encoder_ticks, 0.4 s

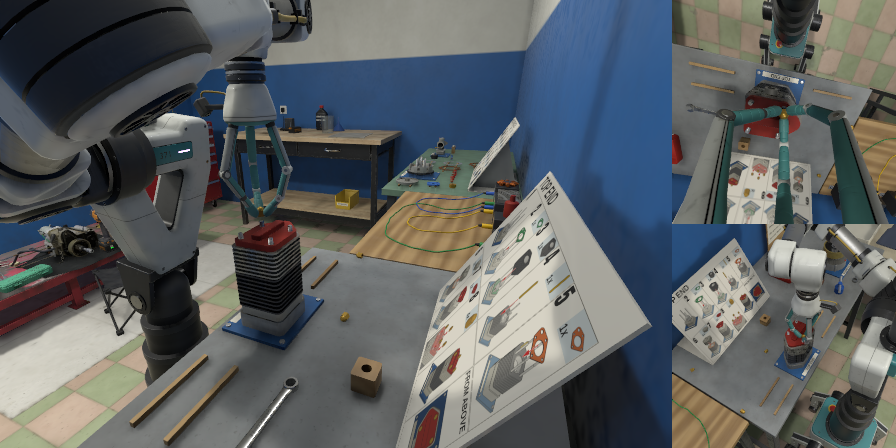R joints 116 20 -74 123 -62 99 -144, 268 14 203, 0 0 -100, 33 95 0, 9, tips 0 -10 199, 9 5 199, -10 6 199. Torso joints 261. Camera 612 -451 392, -37 86 -36, 92 39 -2
3368,2276,1206,3445,1338,3169,414,9,0,-10,199,9,5,199,-10,6,199,261

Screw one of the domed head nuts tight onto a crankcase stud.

3356,2275,1197,3458,1322,3160,421,0,0,-3,196,-1,0,196,0,0,196,261
